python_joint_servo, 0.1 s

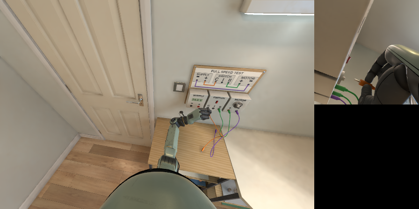R joints 14 24 63 -123 -85 109, 602 -370 277, 1 -100 -7, -16 -7 98, 0, tips 23 44 128, 24 68 131, 8 54 76, -14 52 67. Torso joints 671. Base. Camera 112 1 854, 71 1 -70, 2 -100 0
arm.servo_j([0.250, 0.415, 1.091, -2.147, -1.483, 1.895])
arm.gripper.move(0.000)
arm.move_thumb(0.023, 0.044, 0.128)
arm.move_index(0.024, 0.068, 0.131)
arm.move_middle(0.008, 0.054, 0.076)
arm.move_ring(-0.014, 0.052, 0.067)
torso.move(0.671)
base.move(0.000, 0.000, 0.000)

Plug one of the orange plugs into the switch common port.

arm.servo_j([0.257, 0.412, 1.092, -2.148, -1.452, 1.967])
arm.move_thumb(0.024, 0.053, 0.124)
arm.move_index(0.026, 0.059, 0.126)
